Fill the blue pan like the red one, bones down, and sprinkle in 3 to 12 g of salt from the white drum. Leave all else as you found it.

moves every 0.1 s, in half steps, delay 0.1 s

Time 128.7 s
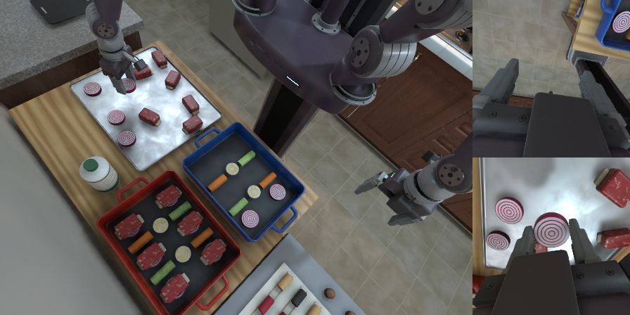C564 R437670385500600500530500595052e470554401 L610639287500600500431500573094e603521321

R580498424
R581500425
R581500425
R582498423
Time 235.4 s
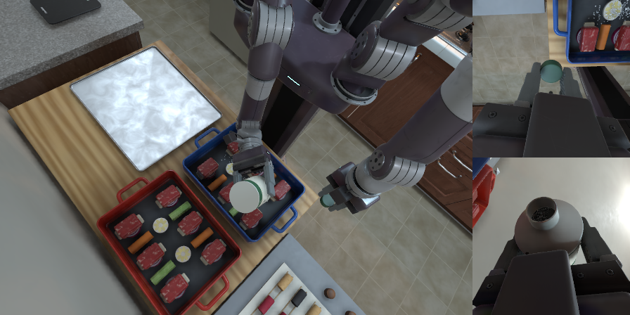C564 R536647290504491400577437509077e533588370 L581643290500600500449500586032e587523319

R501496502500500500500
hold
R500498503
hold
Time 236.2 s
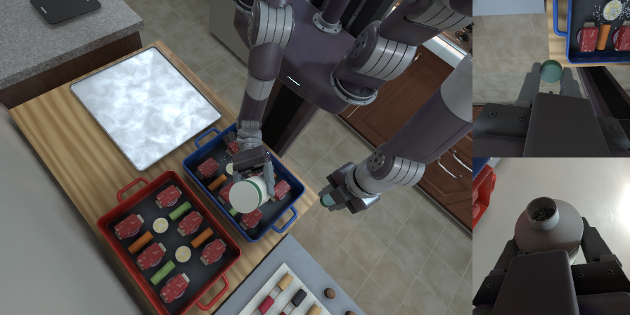C564 R535647290503491400577436508077e533588370 L581643290500600500449500586032e587523319

R457502540507508480500
R441504555508512471500
R434504562507514470500 L500496503
R432506567507516470500
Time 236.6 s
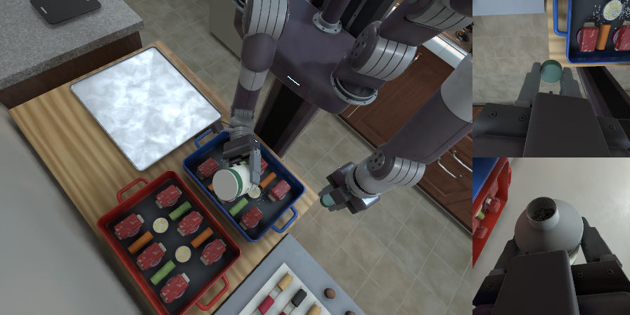C564 R525648299496497400564424499077e529584373 L581643290500600500449500586032e587523319

R434506568506518468500
R434506568505518466500
R437508568503518465500
R438508567503518465500
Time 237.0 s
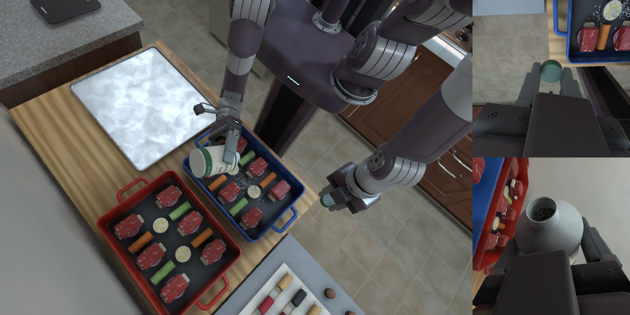C564 R510650313484506402543410488077e521579377 L581643290500600500449500586032e587523319

R446508561502516466500
R454506552501514464500
R466504544501512464500e464486502 Le501500502
R471502537501510464500e464486499
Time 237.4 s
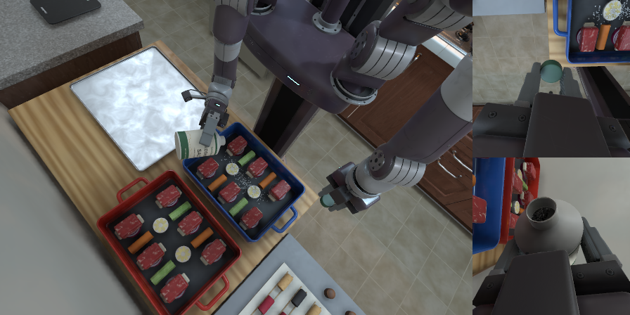C564 R498652325475514404515403482077e513577381 L581643290500600500449500586032e587523319

R477502530498508464500
R481502527499506463500
R485502527499506463500
R488500527499506463500 L498498504
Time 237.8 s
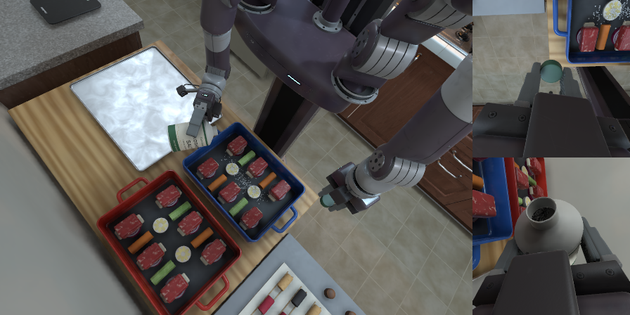C564 R493653331475521405487403482077e506573383 L581643290500600500449500586032e587522318

R488500527499506463500 L488498511
R487502525499506463500 L475498519
R485502524498506464500 L448500534500498500500
R484502525498508464500 L426502549500494500500
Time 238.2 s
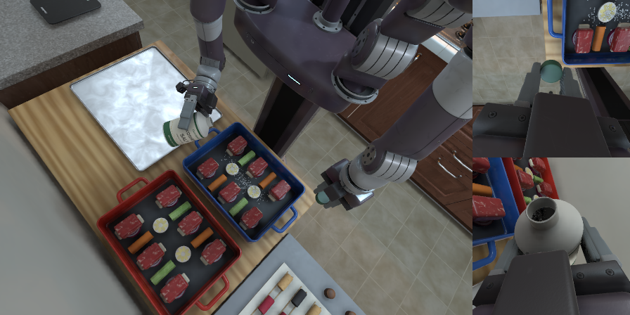C564 R490654337478528407459411483077e500570387 L577643293500600500449500586032e585522319

R481502525499508463500 L412502557501492502500
R478504524499510463500 L408502560500488503500
R477504523499510463500 L404502563500486503500
R476504521499510466500 L406502562502486503500
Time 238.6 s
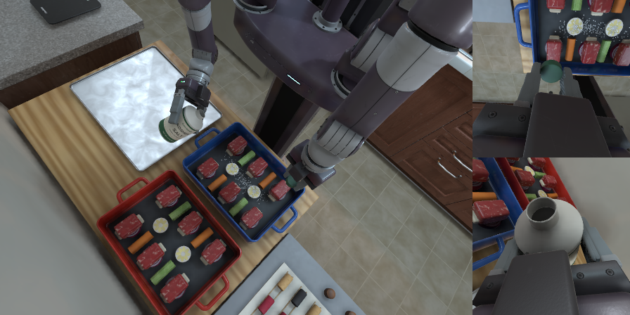C564 R485655341480534408434426487077e494567391 L557644304501600499442502582032e573522325

R469506519499512466500 L405502560502486503500
R466508518499514466500 L406502559501486502500
R463506518499514466500 L405504560501486502500
R465506517499514466500 L405502560502488503500
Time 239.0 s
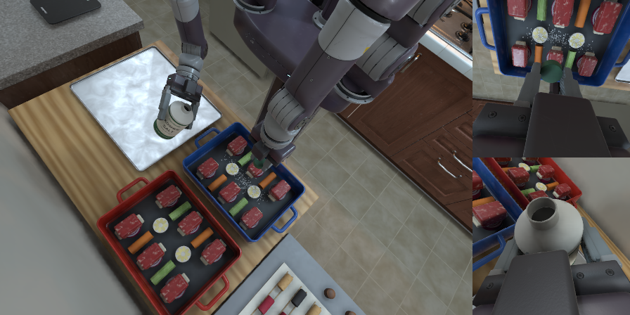C564 R478657345482539410416447494077e487566396 L536645317501600499434501575032e560524333

R469512516499512466500 L403502561502486503500
R475518514499512466500 L405502560501486502500
R480528510499510466500 L405504560501486502500
R486538508499508466500 L406504559502486503500
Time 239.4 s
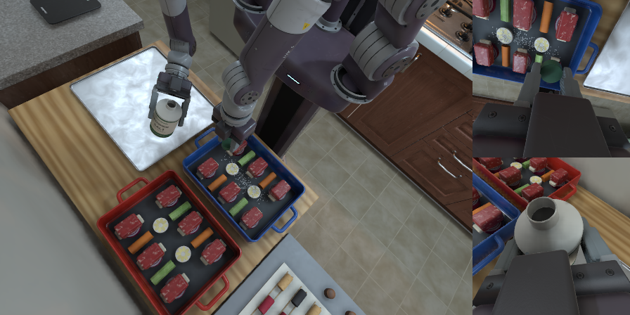C564 R471660348484543411404472503077e481566400 L514646329501600499427501568032e549528341

R498552507502506466500 L406504559502486503500
R509560506501504469500 L406502559501486502500
R511548504500502477500 L406502559501486502500
R510532503500500487500 L406502559501488502500
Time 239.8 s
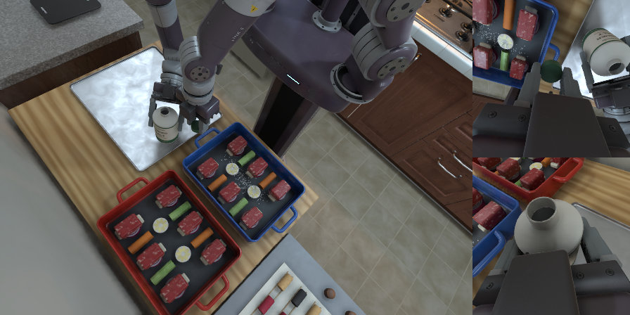C564 R470673349492546412400496507077e475576401 L493647342501600499420501560032e538535349

R507520500 L410502556501490502500
R504510499 L419504549500492503500
L443502534
R503498500500500500500 L466500521
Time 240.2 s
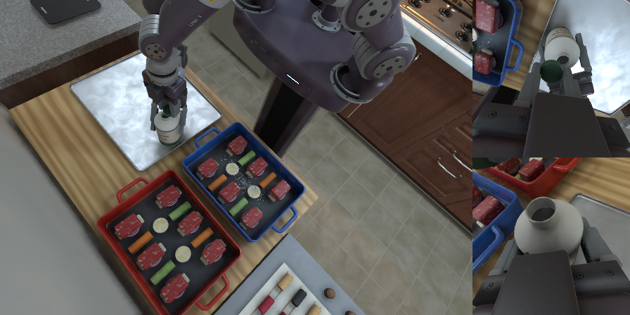C564 R471677349494547412400500507077e474581401 L474648353501600499416501554032e528545356

L486498511
L497498502501500502500
hold
hold
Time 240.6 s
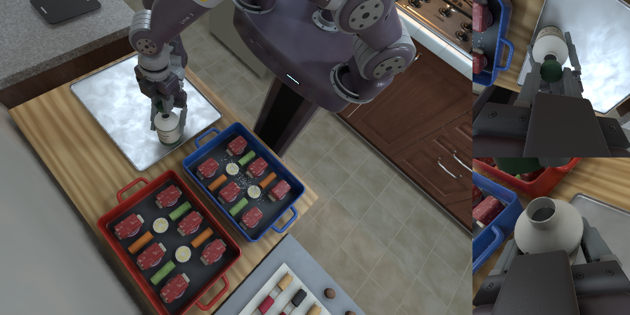C564 R471677350494547412400500507077e474581401 L471648355500600500416500554032e526548357

R503498500
hold
R504498499 L504498499
R505498496 L505498496
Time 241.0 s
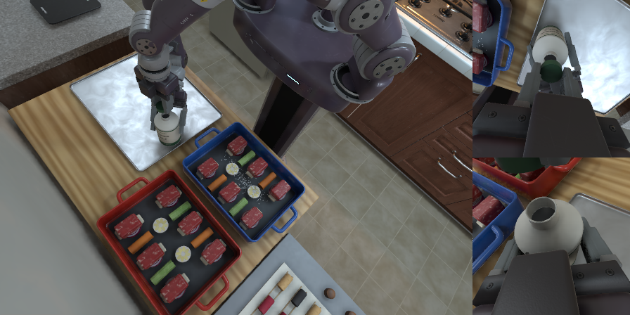C564 R471677350494547412400500507077e474581401 L471648355500600500416500554032e526548357

hold
hold
hold
hold
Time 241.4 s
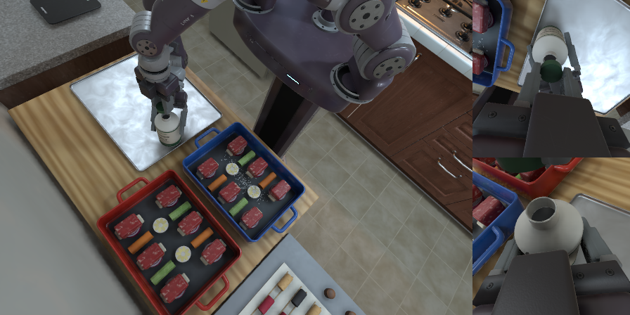C564 R471677349494547412400500506077e474581401 L471648354500600500416500554032e526548357

hold
hold
hold
hold
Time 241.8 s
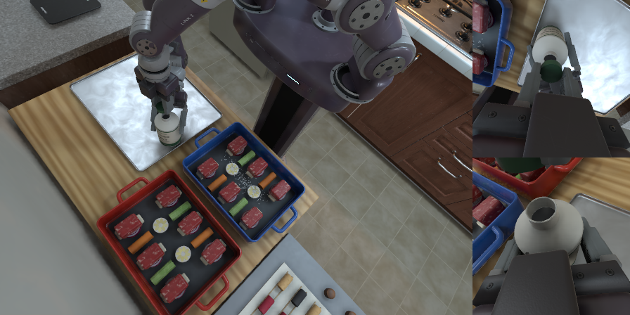C564 R471677349494547412400500506076e474581401 L471648354500600500416500554032e526548357

hold
L506508501
L510520503
L508534504
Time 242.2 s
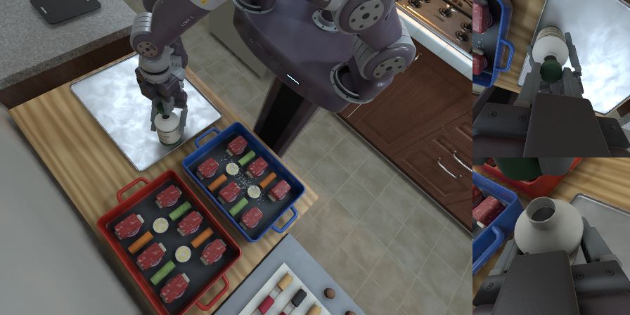C564 R471677349494547412400500506077e474581401 L471650354500600500416500554032e526548357

L507544502
R503498500 L506538501
L503522500
L503508500
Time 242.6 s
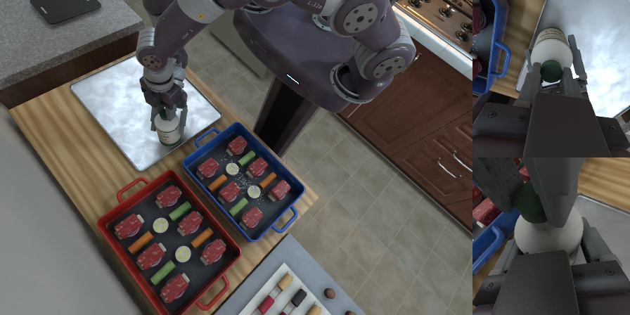C564 R471677349494547412400500507077e474581401 L472658355500600500416500554032e524553357

hold
hold
L502506499
L502514499
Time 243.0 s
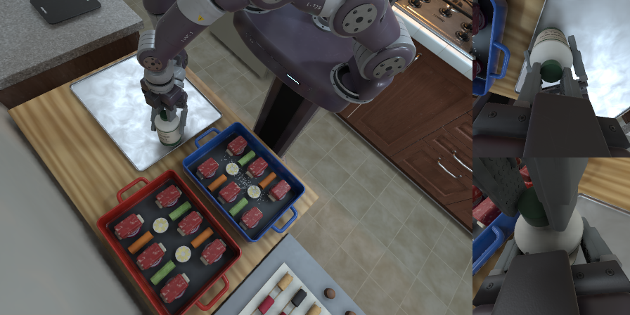C564 R471677349494547412400500506077e474581401 L472659355500600500416500554032e523554357

L502518499
L504520499
L504524499
L504528499
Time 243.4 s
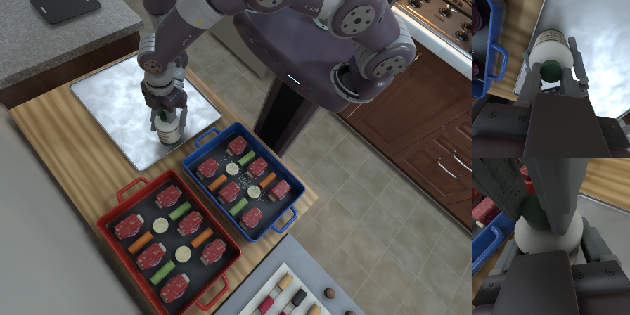C564 R471677349494547412400500507077e474582401 L472661355500600500416500554032e523556357

L503530498
hold
hold
hold
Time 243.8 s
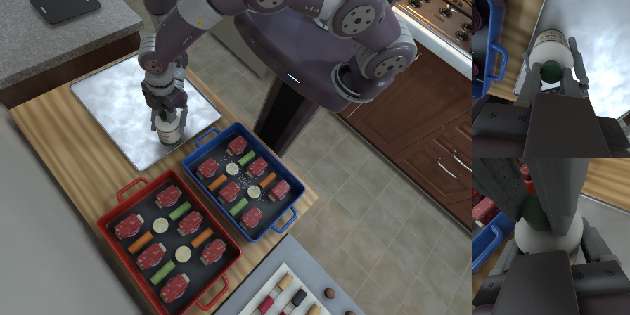C564 R471677349494547412400500507076e474582401 L472661355500600500416500554032e522557357

L503516498
L503506498
L503500498
L503496498
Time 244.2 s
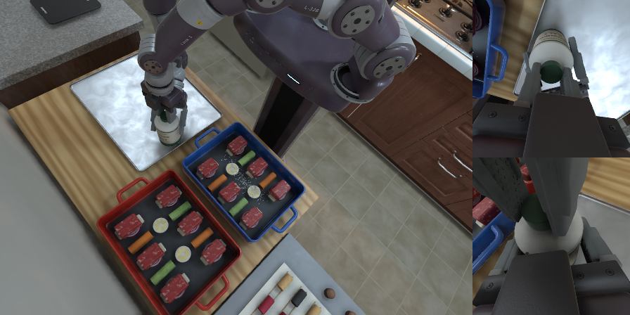C564 R471677349494547412400500507076e474582401 L472661355500600500416500554032e523556357

L504494499
hold
hold
L503498500
